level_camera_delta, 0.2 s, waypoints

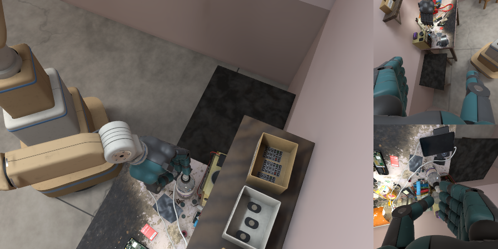R -42 909 280, 41 91 3, 41 -21 89, 11, tips 0 -18 177, 43 19 183, 14 19 183, -14 19 183, -43 19 183. L -69 620 891, 14 73 -66, -88 40 26, 156, tips 0 97 180, 43 -93 183, 14 -93 183, -14 -93 183, -43 -93 183. Camera 1188, 1 90 43, 100 -1 0

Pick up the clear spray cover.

R528507506499501499490t500520491i500491497m500489496r500489496l500490497 L500500501500500500500
